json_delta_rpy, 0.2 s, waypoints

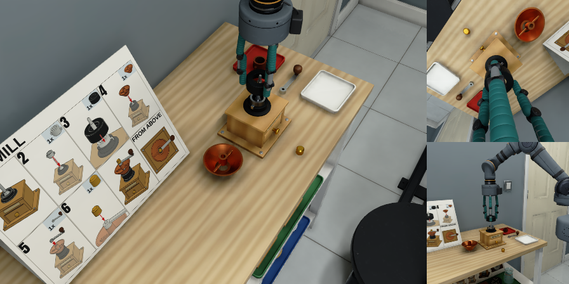R 544 236 171, -1 -1 -100, 5 100 -1, 57. Camera 220 864 864, 35 -49 -80, -82 -58 -1

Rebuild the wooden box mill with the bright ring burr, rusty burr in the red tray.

{"arm": {"position": {"x": 0.0, "y": -0.1, "z": -24.0}, "rotation": {"roll": 0.2, "pitch": -0.3, "yaw": 0.3}, "grip": 0.37}}
